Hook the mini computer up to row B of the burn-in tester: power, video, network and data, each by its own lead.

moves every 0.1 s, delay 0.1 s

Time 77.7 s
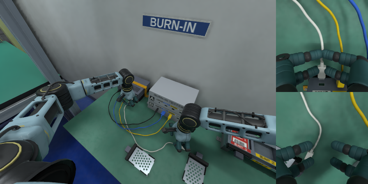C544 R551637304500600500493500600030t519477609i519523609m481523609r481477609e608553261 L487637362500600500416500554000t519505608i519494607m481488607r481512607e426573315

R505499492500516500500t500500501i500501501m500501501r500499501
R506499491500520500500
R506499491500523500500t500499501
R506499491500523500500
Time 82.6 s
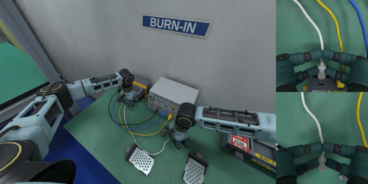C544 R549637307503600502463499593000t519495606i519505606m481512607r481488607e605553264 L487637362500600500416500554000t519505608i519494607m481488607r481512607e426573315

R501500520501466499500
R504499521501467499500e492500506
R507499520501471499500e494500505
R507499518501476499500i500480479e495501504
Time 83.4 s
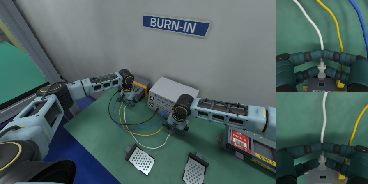C544 R551638319503600504417500556000t519495606i519505606m481512607r481488607e600554267 L487637362500600500416500554000t519505608i519494607m481488607r481512607e426573315

R501499500 L500499499
hold
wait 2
R501499500 L501500500
R502500501501500499500 L502500502500501500500
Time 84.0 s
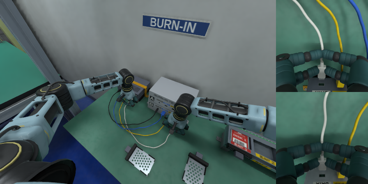C544 R551637320503600505417500556000t519495606i519505605m481512607r481488607e600554267 L487637362500600500416500554000t519505608i519494607m481488607r481512607e426573315

R503500502 L503499504501502500500
R504500503502500498500 L504499505501502499500
R504500504 L504499505501502499500
R504500504 L504499505
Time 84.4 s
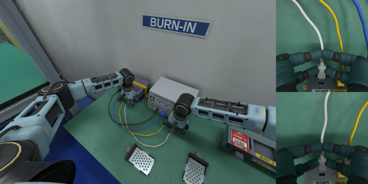C544 R552638321504600506417500556000t519495606i519505606m481512607r481488607e600554268 L488637364501600501417500555000t519505608i519494607m481488607r481512607e428573316

R504500505 L504499505
R505499505 L504499505
R505499505 L505499505
R505500505 L505499505
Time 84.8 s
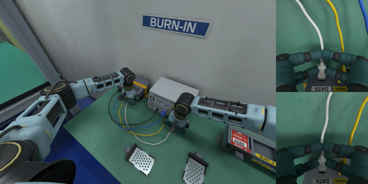C544 R553638323505600506417500556000t519495606i519505606m481512607r481488607e600554268 L489637366501600501417500556000t519505608i519494607m481488607r481512607e430573317

R505500506 L505499506
R505500507i500480478 L505500507
R506501509 L506500508
R507501509m500477476 L507500508
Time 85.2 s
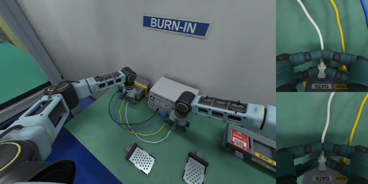C543 R555637325505600507417500556000t519496606i519505606m481512607r481488607e600555270 L491637368501600501417500556000t519505608i519494607m481488607r481512607e433574319

R508501510 L508500510
R508501510 L508501510
R507501508
hold
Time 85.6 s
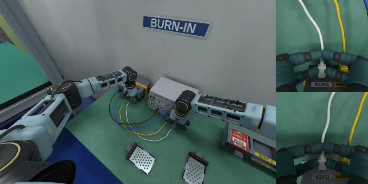C543 R556637327505600507417500556000t519496606i519505606m481512607r481488607e600555270 L492637370501600501417500556000t519505608i519494607m481487607r481512607e435574320

hold
hold
R503500503 L502500502
R500499498t500509491i500484484m500480482r500520482 L499500498t500488488i500518481m500519482r500481482
R499499498t500498499i500497496m500492494r500508494 L499499498499500501500t500500497i500504494m500508494r500492494
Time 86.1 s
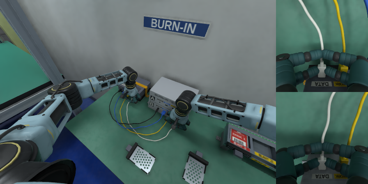C543 R556637327505600507417500556000t519496606i519505606m481512607r481488607e601555271 L492637370501600502417500556000t519505608i519494607m481487607r481512607e435574320

R500499498t500488503i500511503m500504501r500496501 L499499498t500511501i500490501m500496501r500504501
Rt500486504i500515504m500507502r500493502 Lt500514502i500486502m500494502r500507502
Rt500486504i500515503m500507502r500494502 Lt500513502i500485503m500493502r500507502
Rt500494501i500511501m500506501 Lt500506501i500491502r500506502
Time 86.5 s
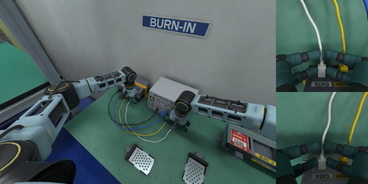C544 R555637325505600507417500556011t519486608i519513608m481515608r481484608e600554268 L490637368501600501417500556010t519514608i519488608m481484608r481515608e432573318

R499499497t500499500i500503500m500505501r500499500 L499499497t500501500i500497500m500498500r500505502
R494495492i500499500m500504502 L495495492i500501500
R489489486t500495501i500504501m500510502r500494501 L489489486t500505500i500495500m500495500r500510502
R480479479t500483510i500517511m500524511r500481511e499486500 L480480478t500517510i500482511m500482511r500525511
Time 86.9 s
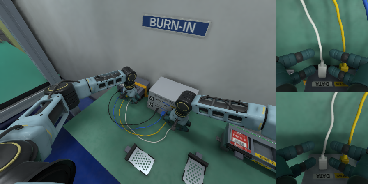C544 R554637324504600507417500556024t519480609i519521609m481521609r481481609e600554268 L490636367500600501417500556024t519520609i519480609m481480609r481520609e431573317

R472471474t500476519i500525521m500525520r500474521e498481500 L471471473t500524520i500475522m500475522r500526521e463486489
R463462470t500477518m500518517e493478503 L462461470t500523519i500479519m500479519r500518518
R456456470i500516511m500513511r500484511e489477505 L455455471i500484511m500484511r500512511
R456457475t500493504m500506505e483478508 L456457475t500507504
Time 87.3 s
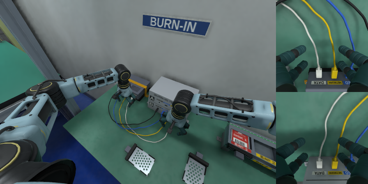C544 R546628317505600507417500556070t519456627i519542627m481545626r481458627e600548267 L482628360501600502417500556070t519544628i519458628m481458627r481545627e419569313

R460463482m500503502 L460461482
R470472488 L470470488t500501500r500501500
R479480493 L479479493
R488488496 L489487496
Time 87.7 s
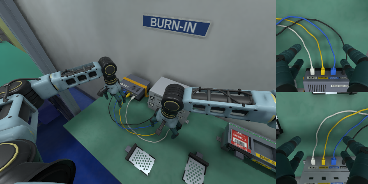C544 R533615310505600507417500556085t519449631i519550631m481551631r481450631e595541270 L469615353501600502417500556085t519551631i519450631m481450631r481551631e407563306

hold
R499498498
hold
hold
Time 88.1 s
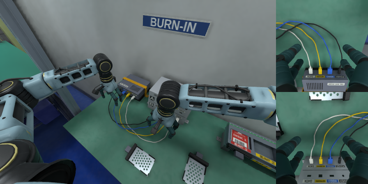C544 R529612309505600507417500556085t519449631i519551631m481551631r481449631e593540271 L465612352501600501417500556085t519550631i519449631m481450631r481551631e405562305

hold
hold
hold
L501499498
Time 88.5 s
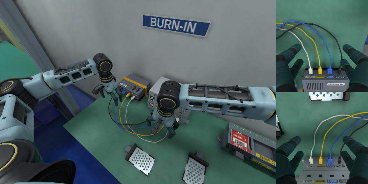C544 R529612309505600507417500556085t519449631i519551631m481551631r481449631e593540271 L465612352501600501417500556085t519550631i519449631m481450631r481551631e405562305

hold
hold
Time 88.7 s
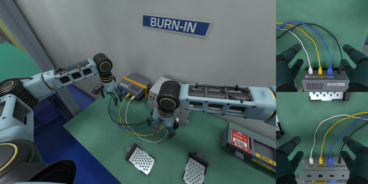C544 R529612309505600506417500556085t519449631i519551631m481551631r481449631e593540271 L465612352501600501417500556085t519550631i519449631m481450631r481551631e405562305

hold
hold
hold
hold
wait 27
done
